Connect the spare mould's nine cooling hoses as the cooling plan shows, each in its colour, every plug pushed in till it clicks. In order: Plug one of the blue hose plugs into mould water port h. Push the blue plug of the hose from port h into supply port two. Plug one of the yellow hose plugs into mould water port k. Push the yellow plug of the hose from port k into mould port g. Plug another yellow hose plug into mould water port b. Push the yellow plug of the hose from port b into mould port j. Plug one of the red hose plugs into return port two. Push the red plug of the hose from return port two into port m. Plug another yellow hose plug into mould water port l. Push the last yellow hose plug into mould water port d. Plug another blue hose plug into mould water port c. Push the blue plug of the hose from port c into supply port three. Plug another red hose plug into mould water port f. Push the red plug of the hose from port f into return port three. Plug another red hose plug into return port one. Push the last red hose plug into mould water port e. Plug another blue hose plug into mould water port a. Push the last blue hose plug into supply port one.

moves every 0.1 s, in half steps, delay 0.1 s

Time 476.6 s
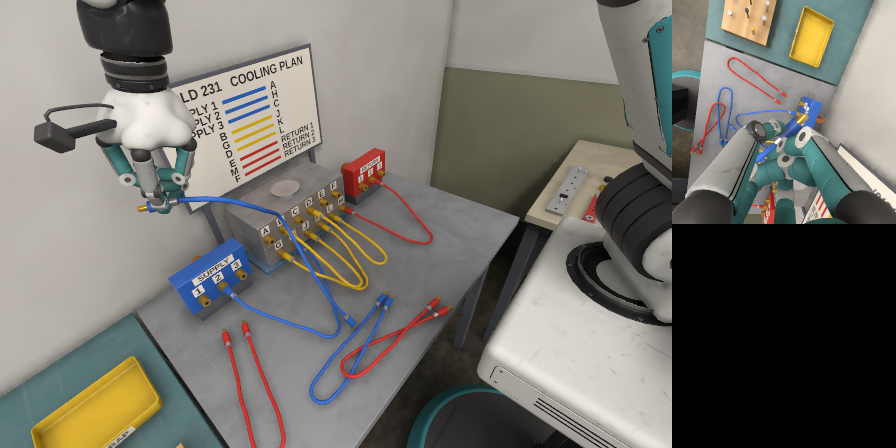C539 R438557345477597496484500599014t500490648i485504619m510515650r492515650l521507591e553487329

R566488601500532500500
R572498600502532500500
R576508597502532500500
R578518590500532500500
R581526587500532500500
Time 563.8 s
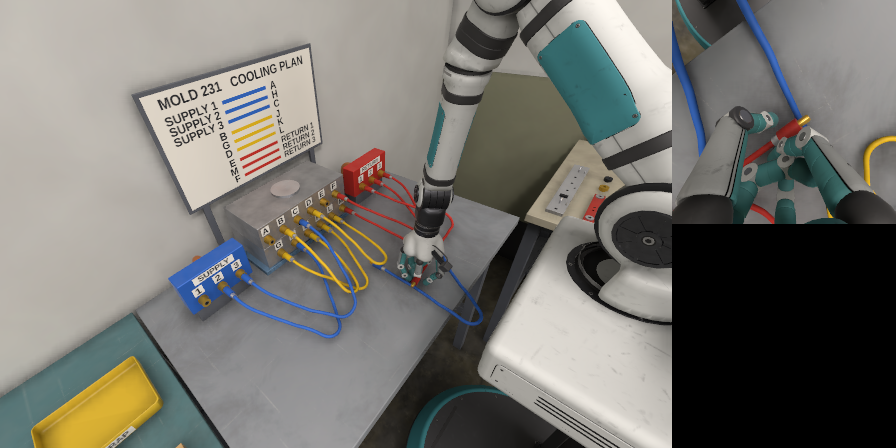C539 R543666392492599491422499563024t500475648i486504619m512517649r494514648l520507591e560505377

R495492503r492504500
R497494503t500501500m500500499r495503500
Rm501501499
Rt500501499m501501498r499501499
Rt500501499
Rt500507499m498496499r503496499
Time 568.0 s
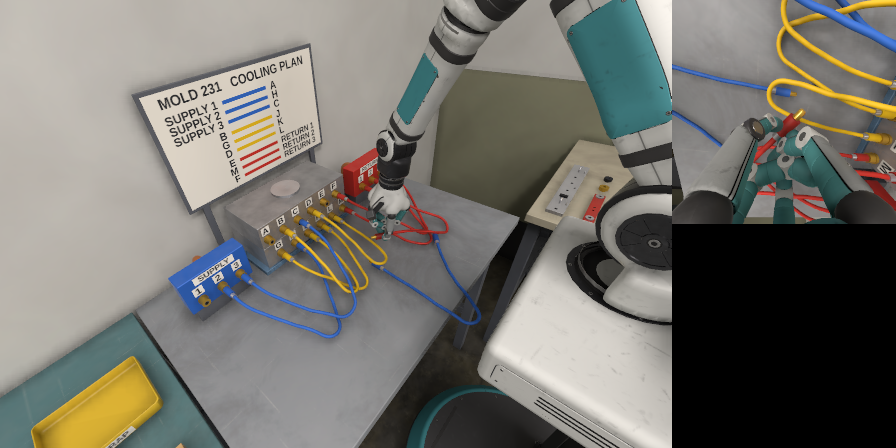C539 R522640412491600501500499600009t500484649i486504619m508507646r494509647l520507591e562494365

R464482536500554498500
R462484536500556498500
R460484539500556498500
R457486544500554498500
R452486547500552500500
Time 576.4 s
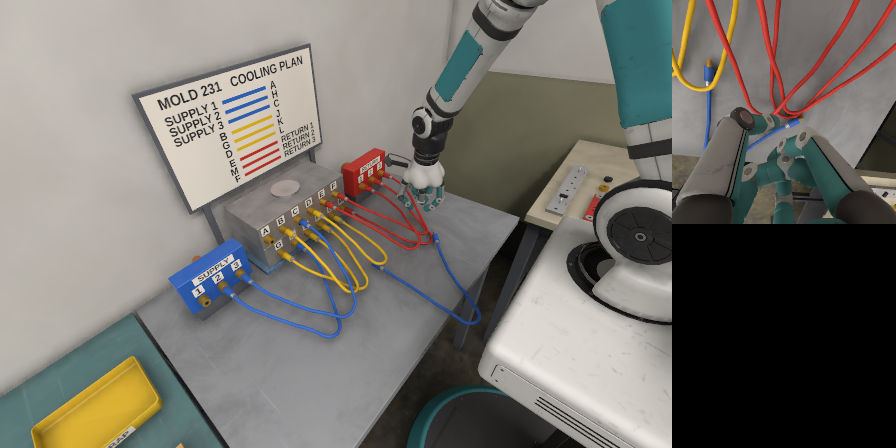C539 R552633427499599512600500508029t500478646i486504619m513518647r487518647l520507591e576489364

R575578487504520499500
R542578494501512498500
R514562499500506498500
R502534501
R500510500
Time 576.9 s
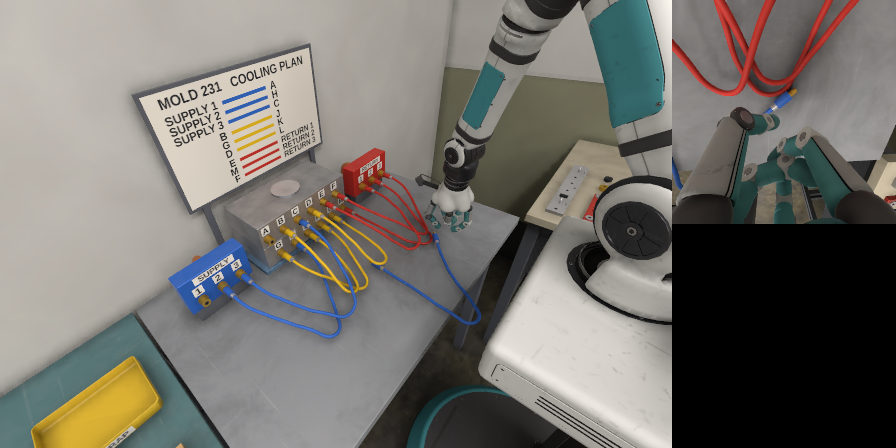C539 R569651424502599513600500491029t500478646i486504619m513518647r487518647l520507591e579496375

hold
hold
R493522506502498500500
R486546512502494500500
R488552511500494500500
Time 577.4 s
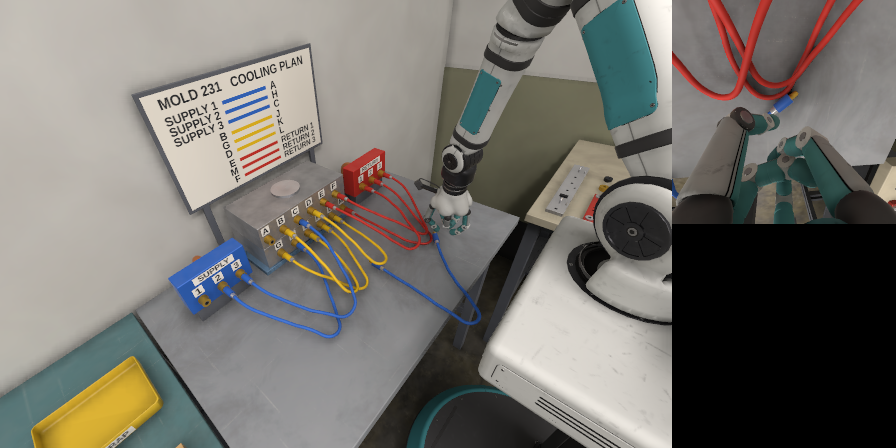C539 R568654425502599514600499492029t500478646i486504619m513518647r487518647l520507591e578499378

R496544507
R500524502
hold
hold
hold
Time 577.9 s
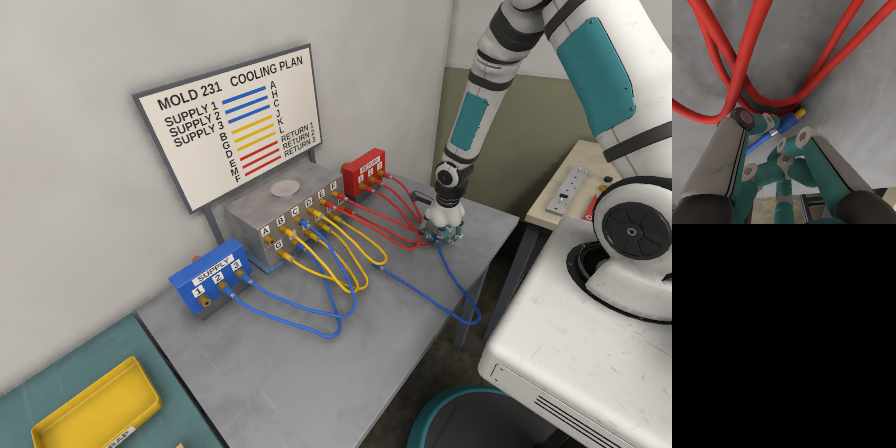C539 R566664427502599514600499495029t500478646i486504619m513518647r487518647l520507591e575506385

R502500500
R506500499
R510500500
R512500499
R512502497
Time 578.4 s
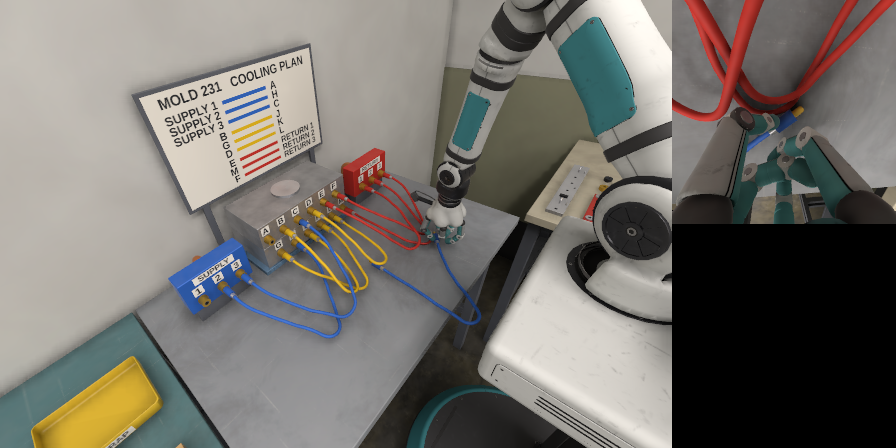C539 R568664427502599514600499495029t500478646i486504619m513518647r487518647l520507591e576506385

R512502497
R514500499t500501500
R512502499t500502499
R510504500t500503499
R508506500t500503498
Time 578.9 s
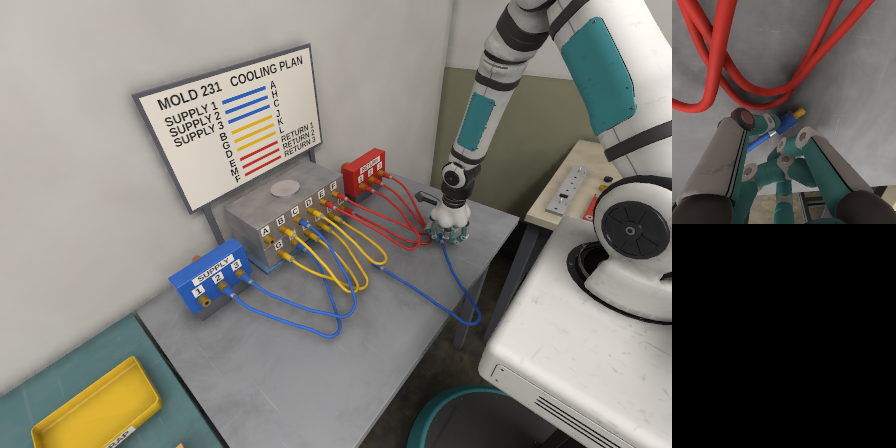C539 R571665426501599514600499495028t500479646i486504619m513518647r487518647l520507591e578506386

R506506500
R502502500t500500499
R496498499t500497501
Rt500497502
Rt500497502r499501500
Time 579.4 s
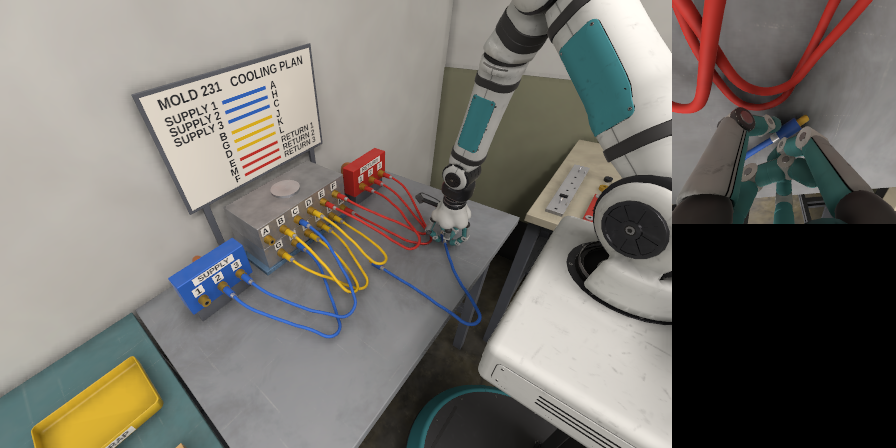C539 R571666427502599514600499495027t500480645i486504619m513518647r487518647l520507591e578507387

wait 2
Rt500510500m496494500r505494500
Rr505494500
Rm496494500r505494500
Rt500504500m496494500r504494500
Rt500506499m496494500r504494500
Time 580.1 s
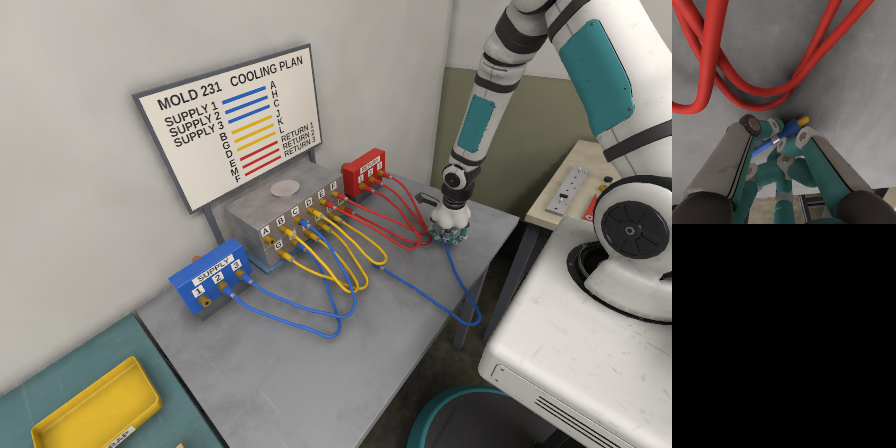C539 R571666427502599514600499495017t500485647i486504619m510515648r490514647l520507591e578507387

Rt500509497m496494499r504493499
R500502500t500514493m494491497r505492497
Rt500514492m492488494r506489495
Rt500512493m491487492r507488492
Rt500510494m493489493r506488493
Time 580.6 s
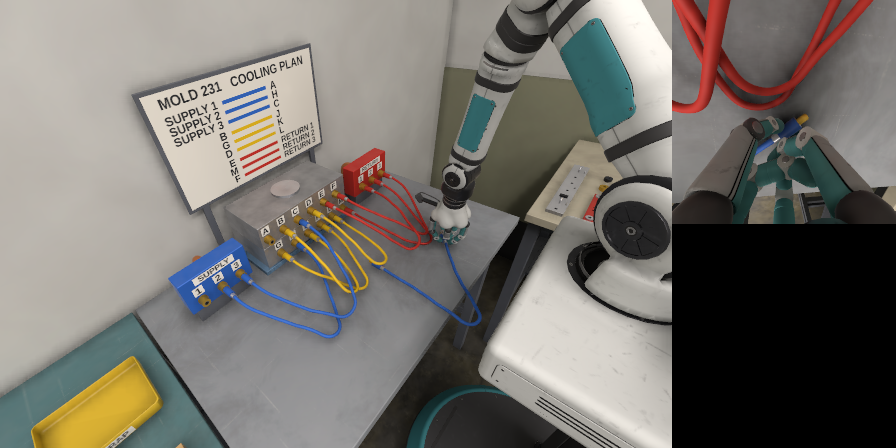C539 R571665427502599514600499495014t500486648i486504619m509513650r492512649l520507591e578507386

hold
hold
Rt500518491m495493496r506492495
Rt500526484m490487491r510487491
hold
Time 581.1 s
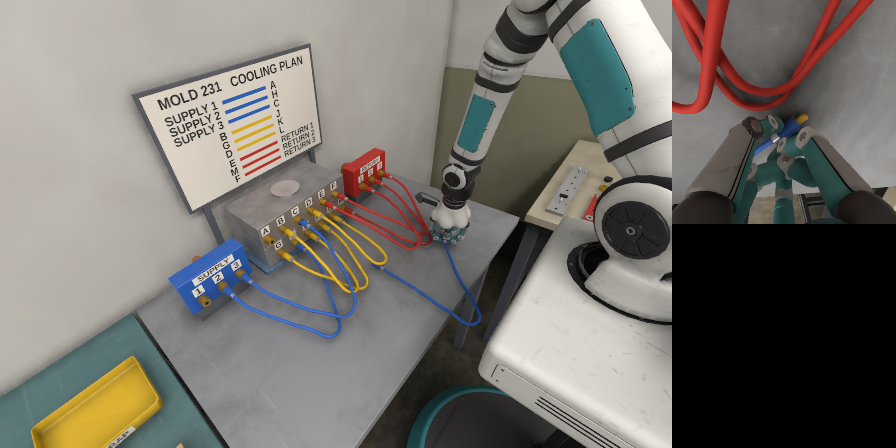C539 R571666427502599514600499495013t500485649i486504619m509512649r492511648l520507591e578507386

Rt500524485m490485490r510485490
Rt500523485
hold
hold
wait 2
R501480496
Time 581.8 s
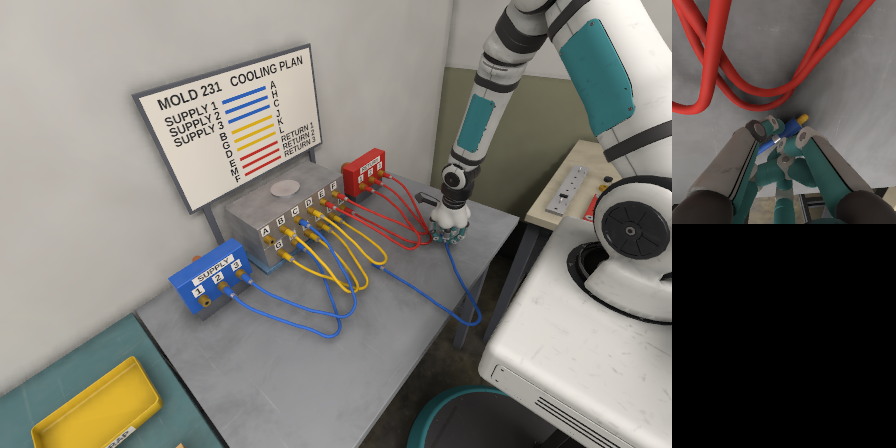C539 R571666427502599514600499495013t500487648i486504619m509513649r492513649l520507591e578507386

R502452493
R501416487
R498390482
R492378477
R488376478
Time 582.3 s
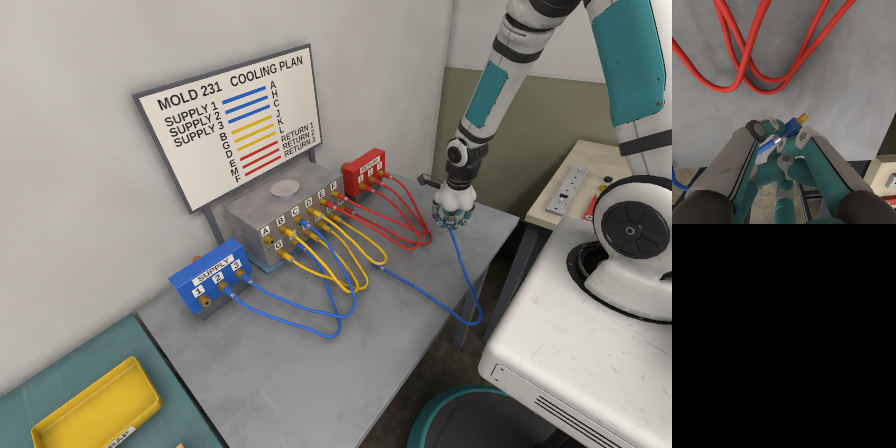C539 R570646424501599515600499495013t500488648i486504619m510513649r493513649l520507591e580495374

R486374477
R486374477
R486374477
R486376477
R484374477
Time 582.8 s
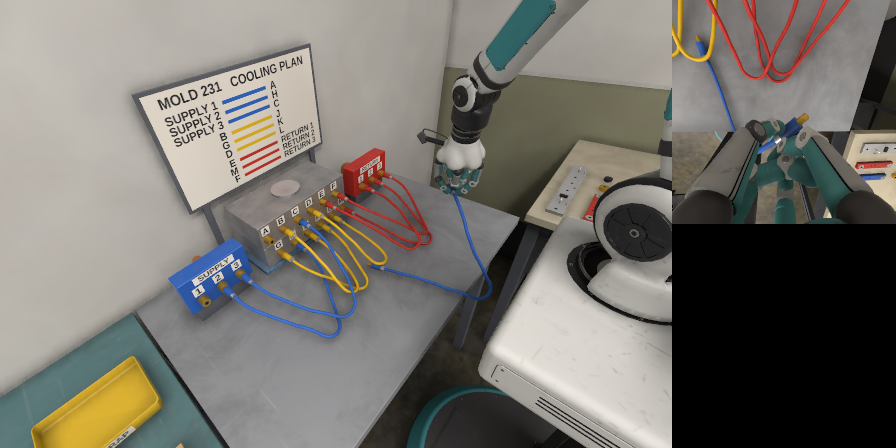C539 R567615418501599515600499495013t500489648i486504619m510514650r493514649l520507591e587479342

R485374479
R486374479498498500500
R486374479
R484374477498492499500
R479376474498484499500
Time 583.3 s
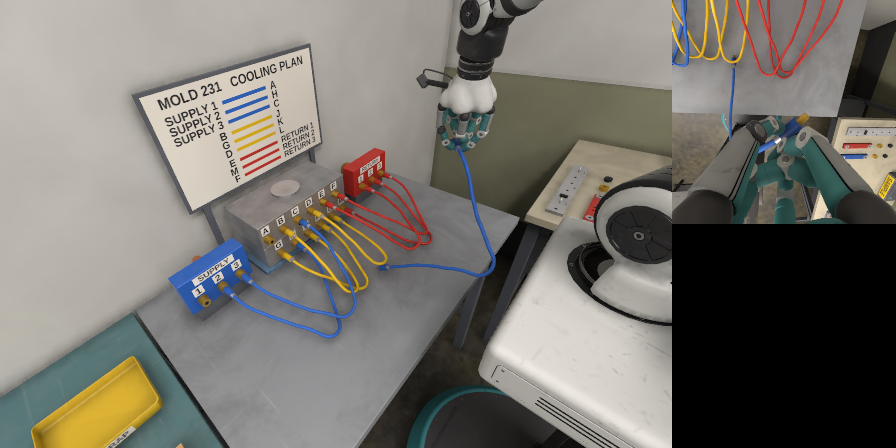C539 R562578411501599515600500496013t500488648i486504619m510513650r493514649l520507591e596476317

R465384467498480500500
R449398459500476500500
R428422452500474500500
R442458465498482500500
hold
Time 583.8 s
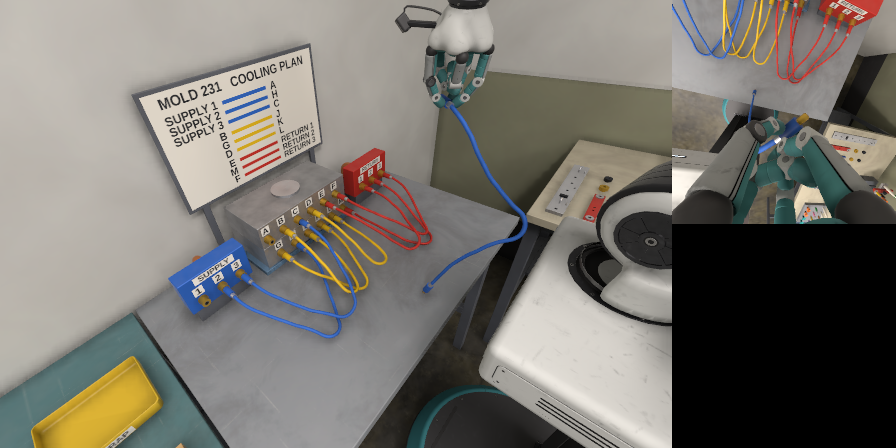C539 R548551400498599516599499517013t500488648i486504619m510513650r493514649l520507591e603478306

R499498502
hold
hold
R500498500
hold
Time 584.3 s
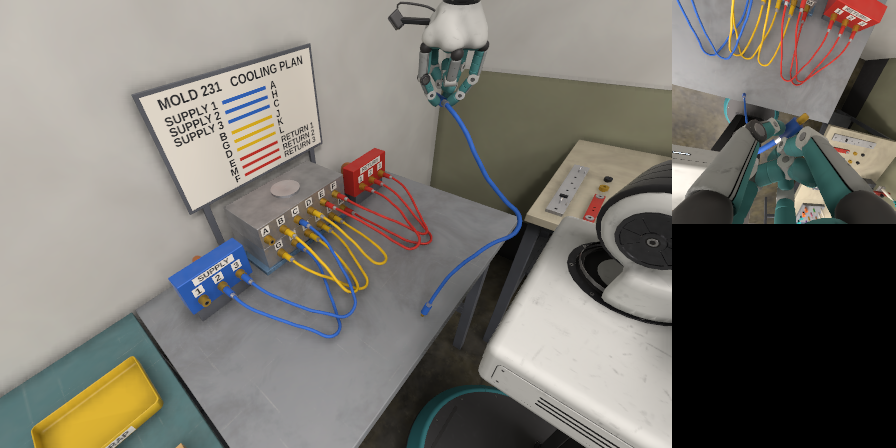C539 R547551400498599515598500518014t500489648i486504619m510514650r493514649l520507591e604478306

hold
hold
hold
hold
hold
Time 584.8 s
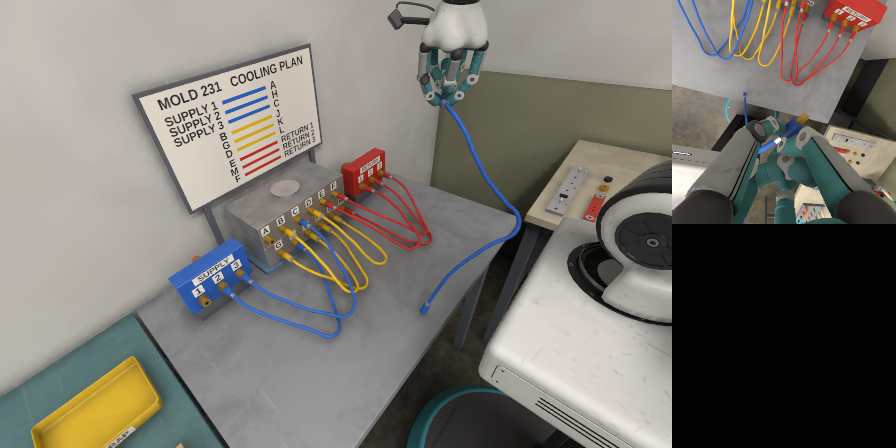C539 R547551400498599515598500518014t500489648i486504619m510513650r493514649l520507591e604478306

hold
hold
R488512501498496499500
R475526500498494499500
R469532501500494500500
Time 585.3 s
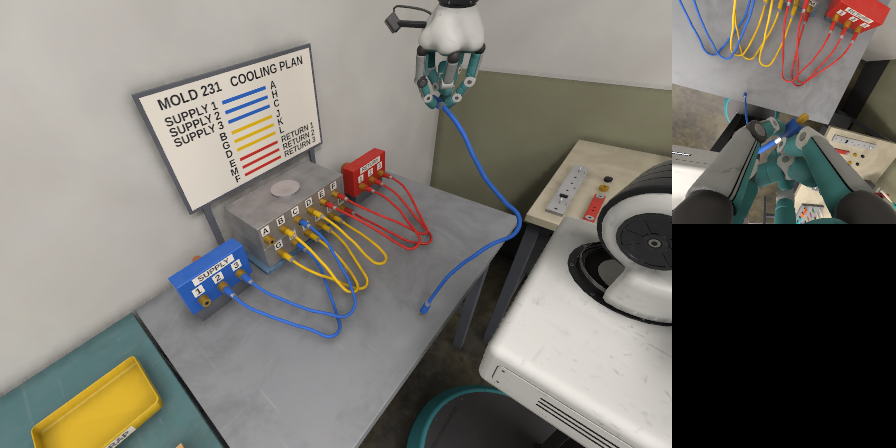C539 R546552400498599514598499519013t500489648i486504619m510514650r493514649l520507591e603478307

R469530501
R469528501500496500500
R471528501498494500500
R471530499498494500500
R471530499500494502500
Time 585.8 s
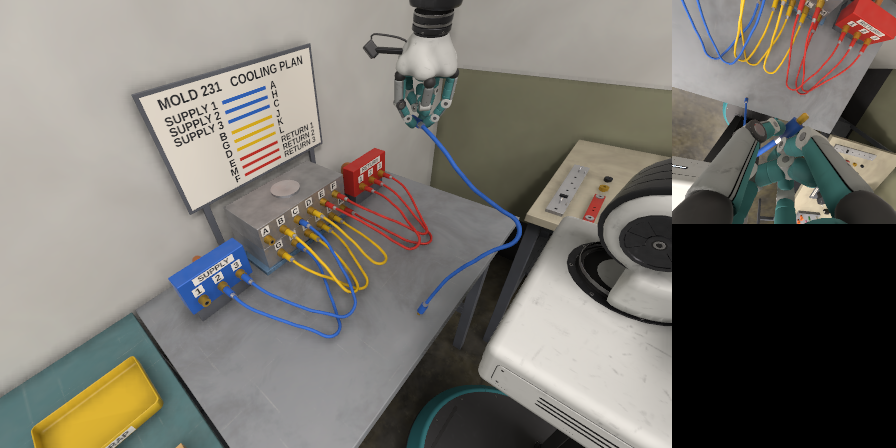C539 R537560400498599514597499524013t500489648i486504619m510514650r494515649l520507591e600477314

R471528501500494502500
R471528501500494500500
R469530499
R469530499498496500500
R471528501499494502500
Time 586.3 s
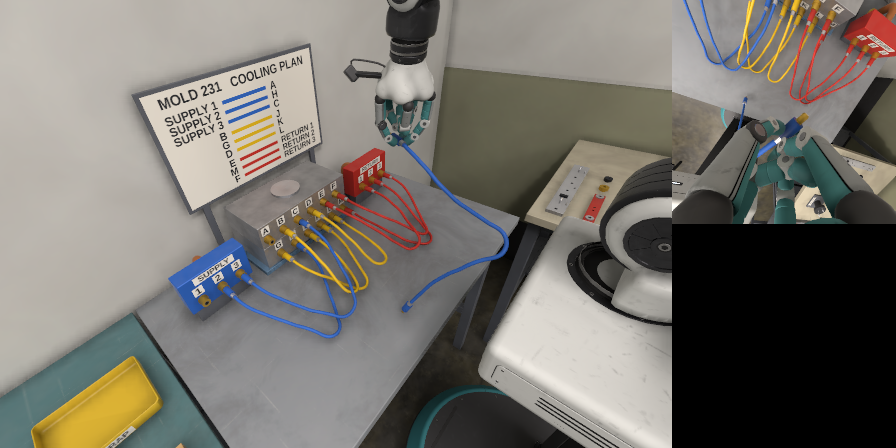C539 R527570400497599514596499529014t500489648i486504619m511513650r494514649l520507591e595476320

R471528501500494502500
R471528501500494500500
R471528499500494500500
R471528501500494502500
R471528499
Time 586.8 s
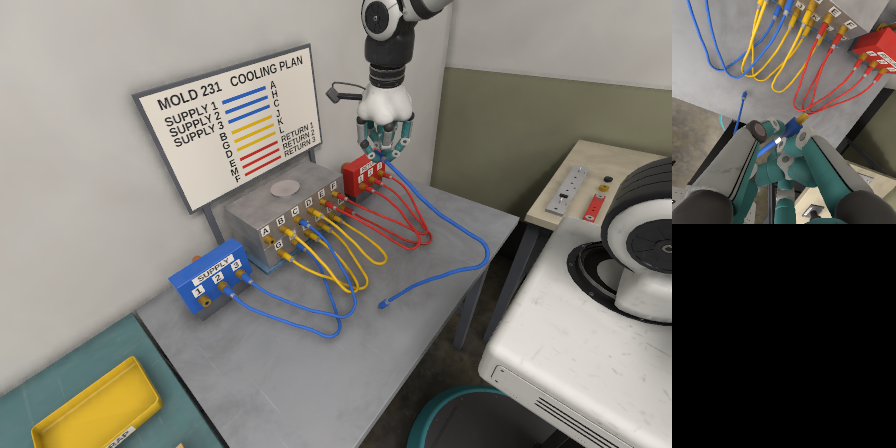C539 R518578400496599513594499535014t500489648i486504619m511514650r494515649l520507591e589476326

R471528499498496500500
R471530501498494500500
R471530501500494500500
R471528499500494500500
R471528499500494502500
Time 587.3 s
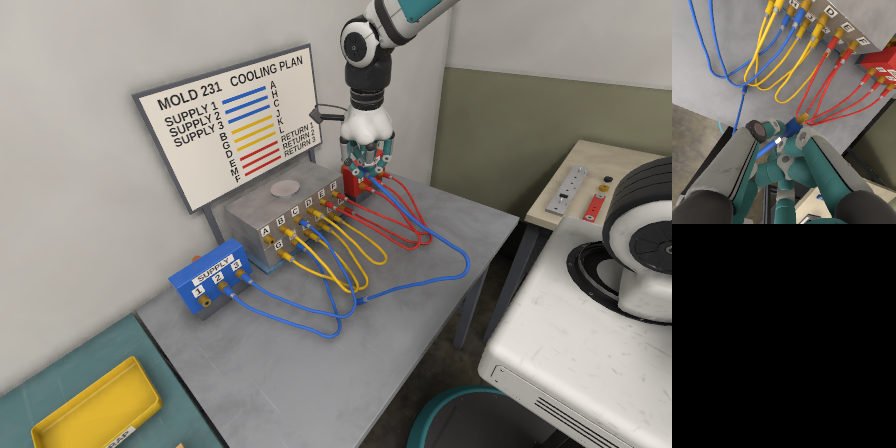C539 R509587400496599513592499539014t500489648i486504619m511514650r494515649l520507591e582478332

R471528499500494502500
R473528499
R473528500498496500500
R471528501498494500500
R471528499500494502500
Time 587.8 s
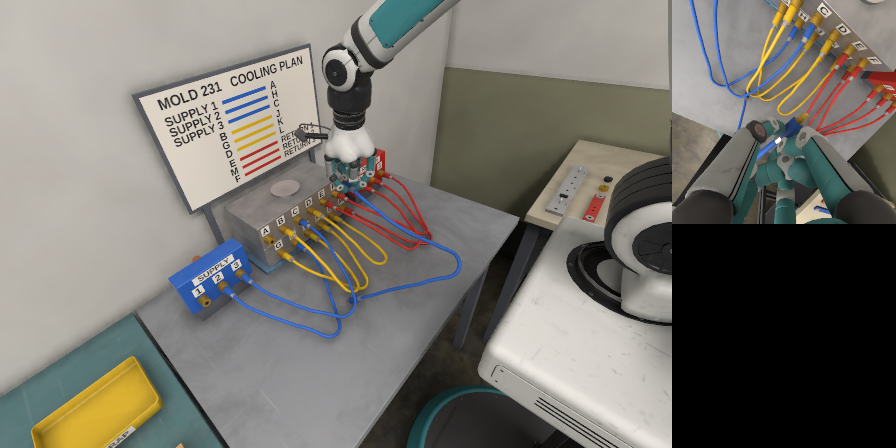C539 R501595400495599512590499544014t500489648i486504619m511513650r494515649l520507591e573480338

R471528499500494502500
R473528499500494500500
R471528501500494500500
R471528501500494502500
R473528499
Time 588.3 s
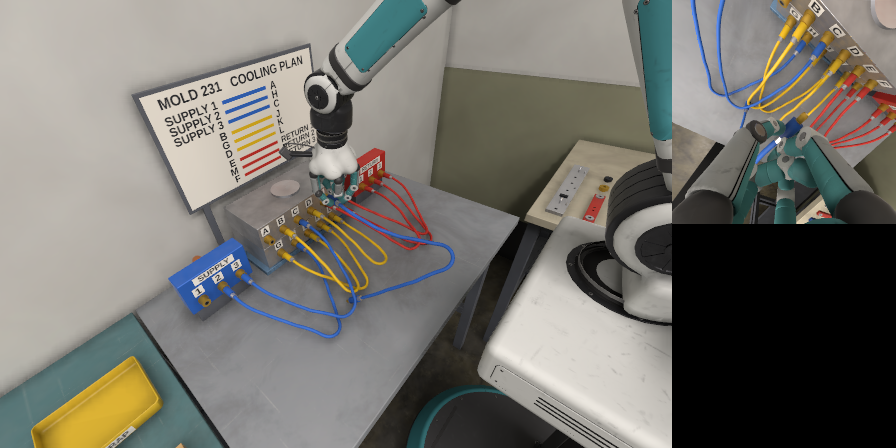C539 R492604400494599512587499549014t500489648i486504619m511513650r494515649l520507591e565484342

R471526499500496500500
R471528499498494500500
R471528501499494502500
R473528500500494502500
R471528501
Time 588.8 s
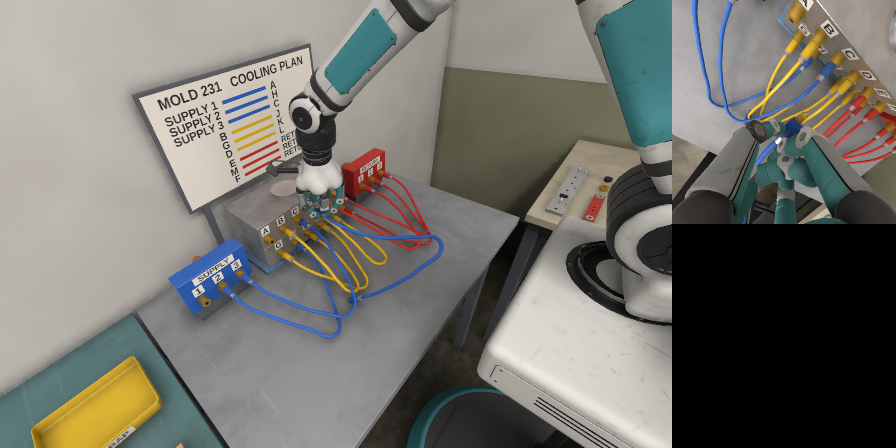C539 R483612400493599511585500553014t500489648i486504619m511513650r494515649l520507591e556489347

R471528499500496500500
R471528499500494500500
R471528499500494502500
R471528501500494502500
R471528501500494502500
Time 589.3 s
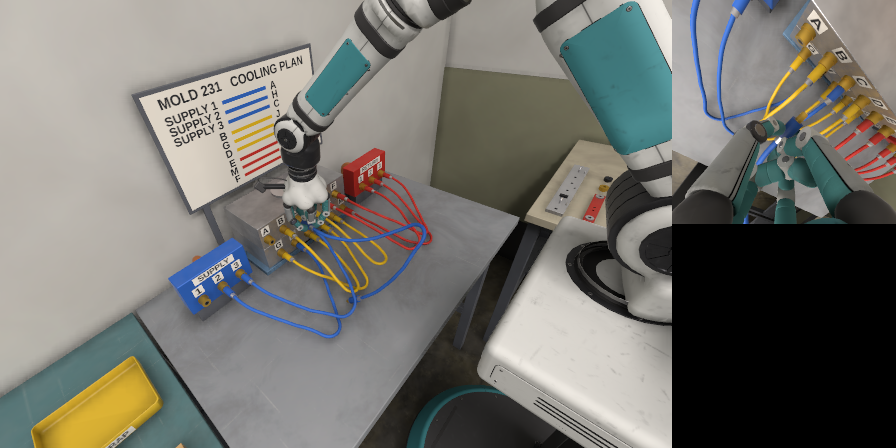C539 R474620399493599511582500557014t500489648i486504619m511513650r494515649l520507591e548495350

R473528499500496500500
R471528499500496500500
R471528499500494502500
R471528501499494502500
R471528501499494502500
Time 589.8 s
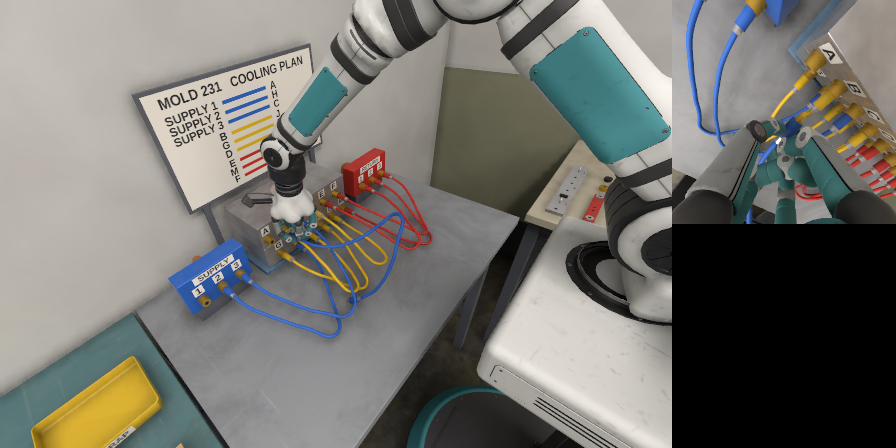C539 R465629399492599510579500562014t500489648i486504619m511513650r495515649l520507591e540502353

R471528501500496500500
R471528499500496500500
R471528499500494502500
R475526500500494502500
R485514499
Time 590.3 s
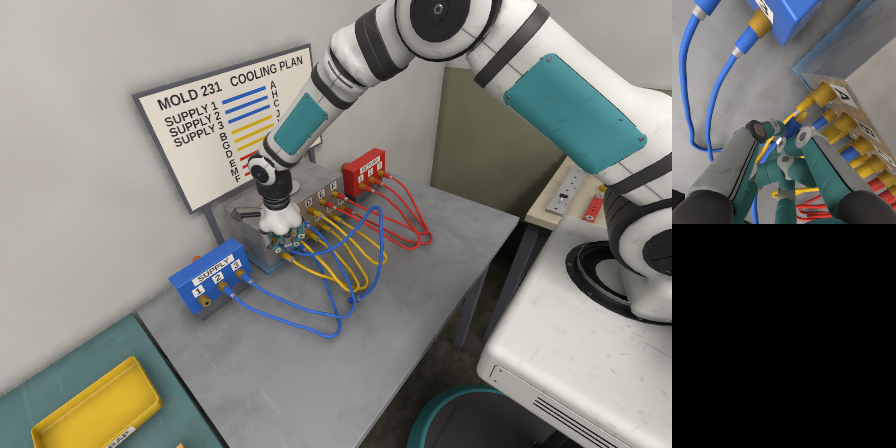C539 R457637399492599510576500565014t500490648i486504619m511513650r495515649l520507591e533510355

hold
hold
hold
hold
hold
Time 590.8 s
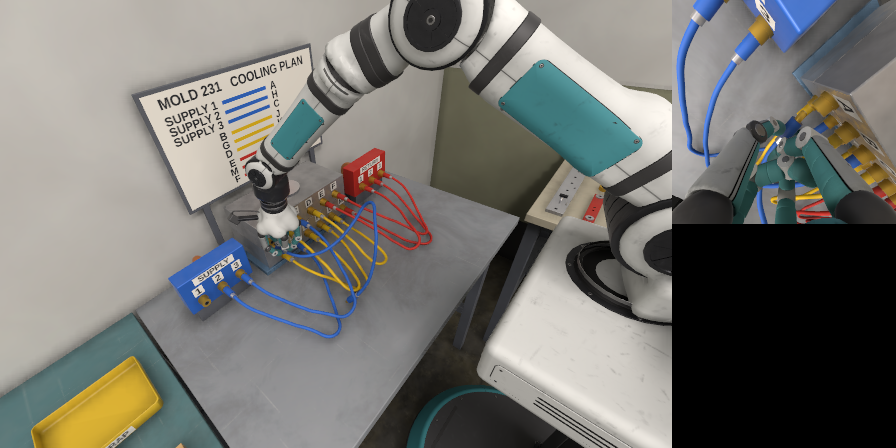C539 R455639399491599510575500566014t500489647i486504619m512513650r495515649l520507591e531513355

hold
hold
hold
hold
hold
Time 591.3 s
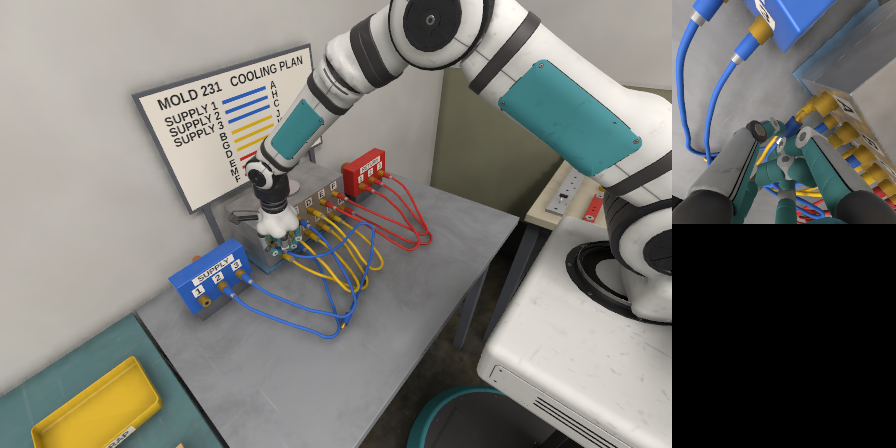C539 R455639399491599510575500566014t500489647i486504619m512513650r496516649l520507591e531513355

hold
hold
hold
hold
hold
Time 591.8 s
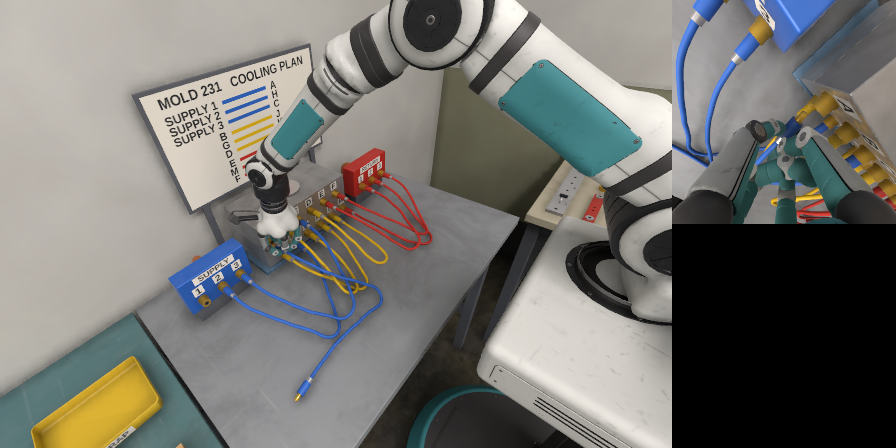C539 R455639399491599510575500566014t500489648i486504619m512513650r495516649l520507591e531513355

R504498501506504507500
R506498500513506511500
R506496500516508515500
R504496499516508515500
R504498499511504510500
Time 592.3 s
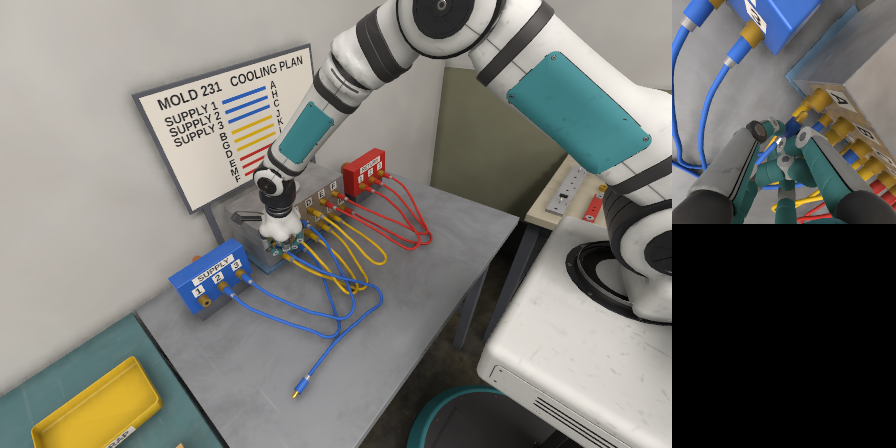C539 R456639400484597519578501562014t500489647i486504619m512513650r495515649l520507591e533509353

hold
hold
hold
R497498503498506499500
R491498506495510497500
R490500511495508497500
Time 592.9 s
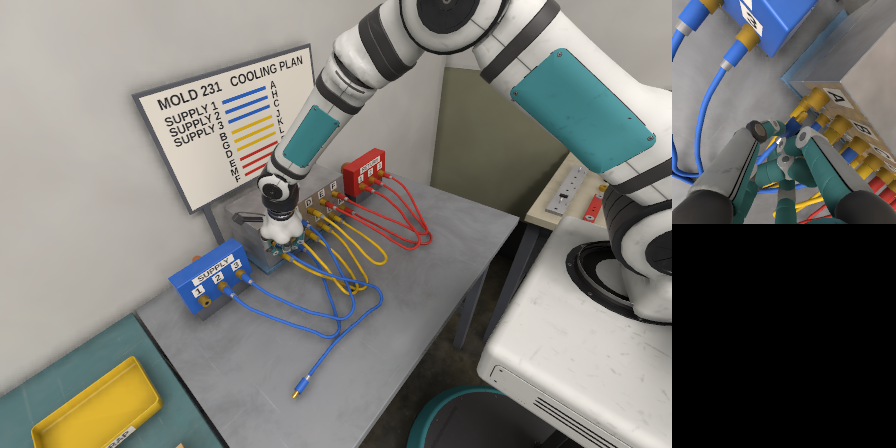C539 R455639400482596522580501560014t500490648i486504619m512513650r495516649l520507591e533509352

R491498513
R494498510
R494496508
hold
hold
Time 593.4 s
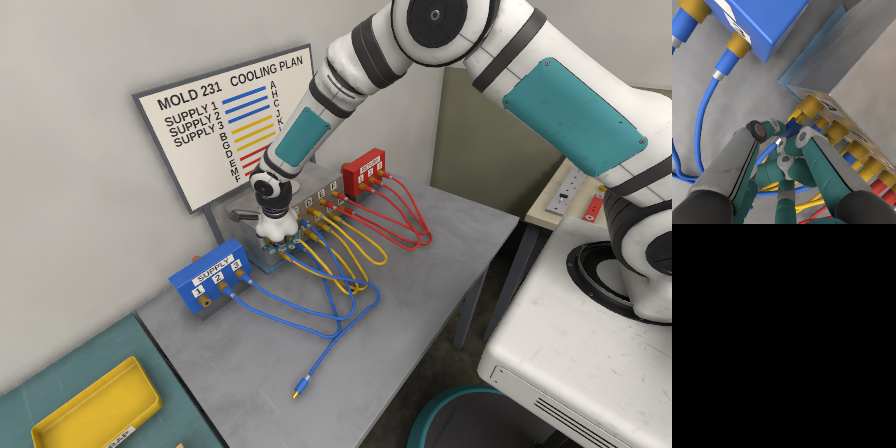C539 R453639402485597520582501557014t500490647i486504619m511514650r494516649l520507591e531512354

hold
R502494500503498505500
R509494494505498505500
R514494488505498505500
R517498485503498503500
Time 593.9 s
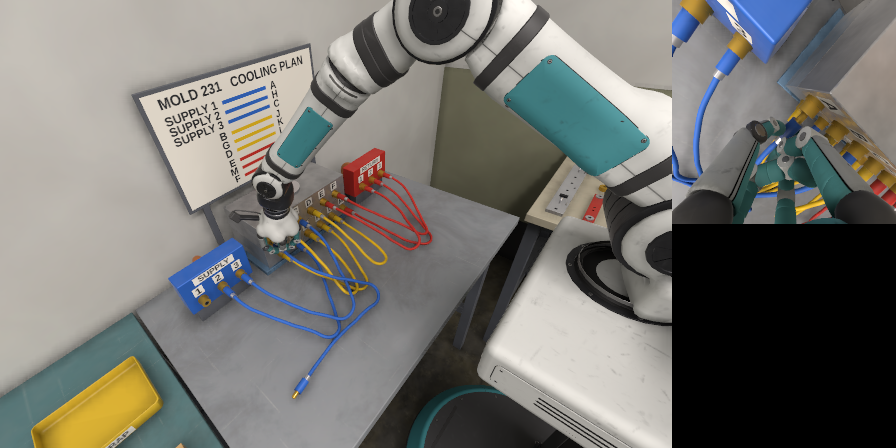C539 R453639402483596522581501558014t500489647i486504619m511514650r494515649l520507591e532510353

R514498488503498503500
hold
R504498499
hold
hold
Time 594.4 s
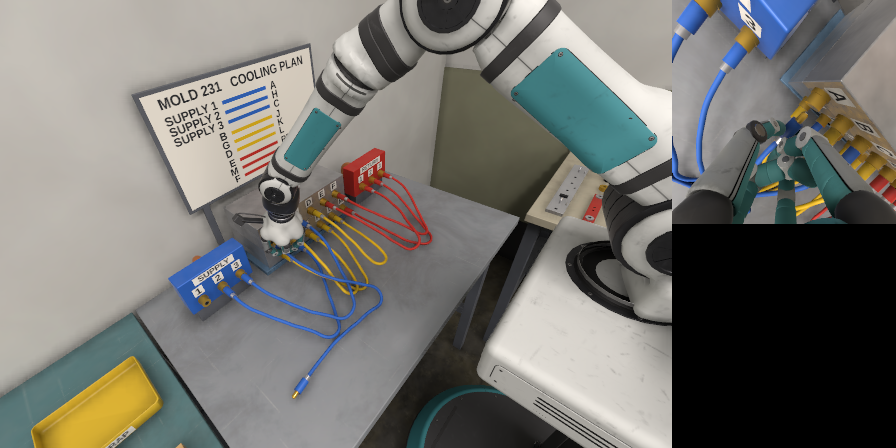C539 R455639399480595524581502559014t500490647i486504619m511514650r495516649l520507591e533508352

hold
R499496504492500494500
R496494507486502487500
R494494510484504487500
R494494508485502489500
R494494508490500492500
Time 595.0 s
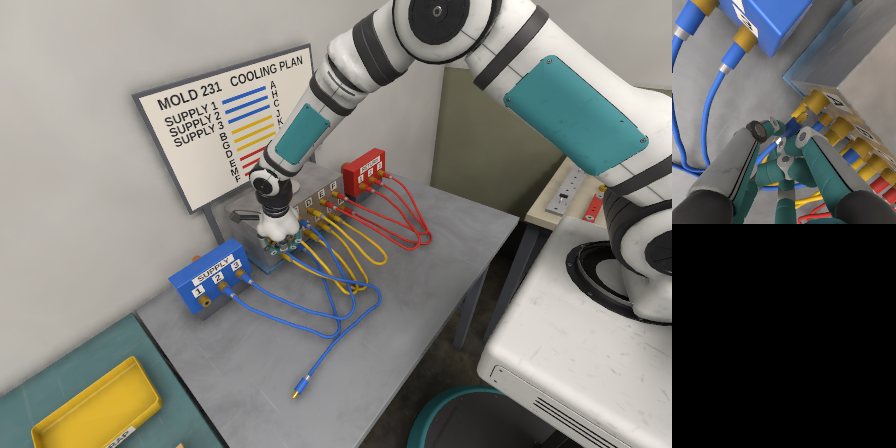C539 R454639400488598517582500558014t500489647i486504619m511514650r495515649l520507591e531511354

R492494510
R492496510
R492496508
R495498505
hold
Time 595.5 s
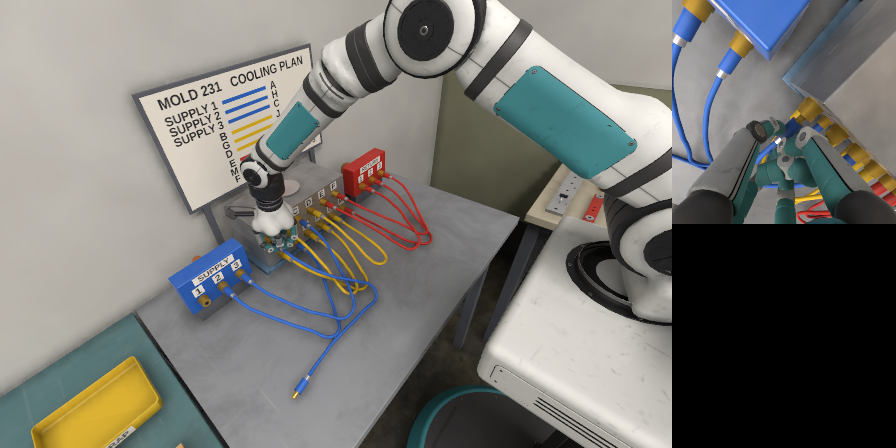C539 R452638402492599512582500558014t500489647i486504619m510514650r494515649l520507591e530515356

hold
R496494509
R491494515
R488492517
R488492517
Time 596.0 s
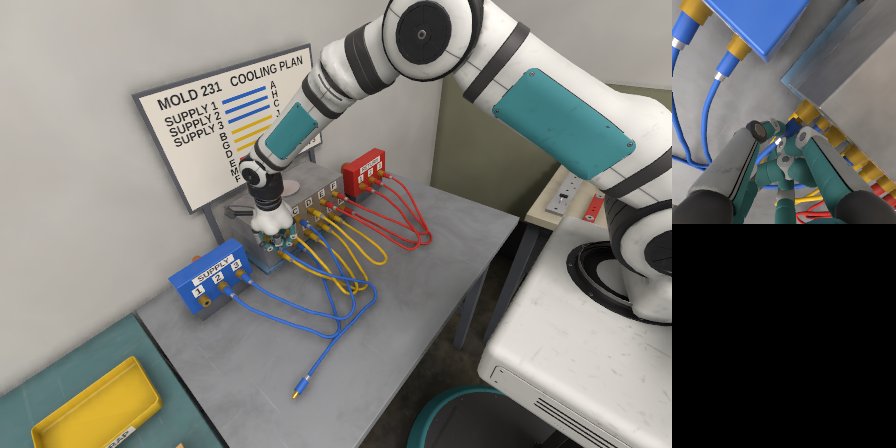C539 R451639403492599512581500558014t500490647i486504619m510514650r493516649l520507591e529516357

R487492522
R485492524
R487492522
R491494515
hold
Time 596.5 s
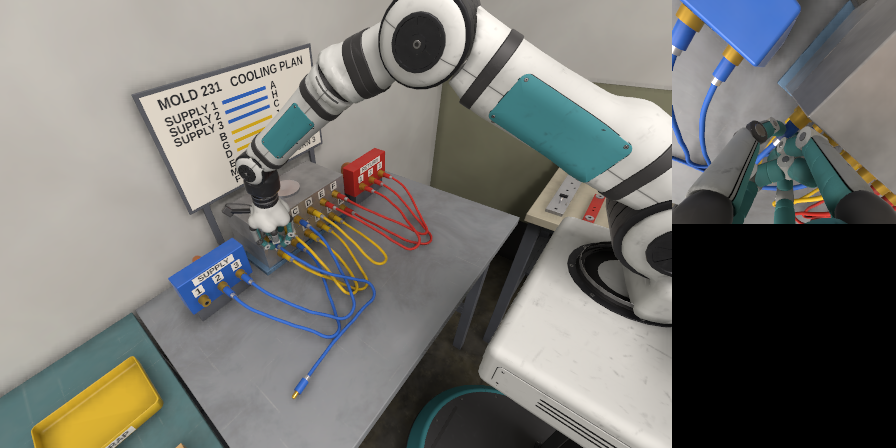C539 R450638405493599511581500558014t500490647i486504619m507514649r490516650l520507591e528518358

hold
R500496506
R506498499
R509500496
R511500493
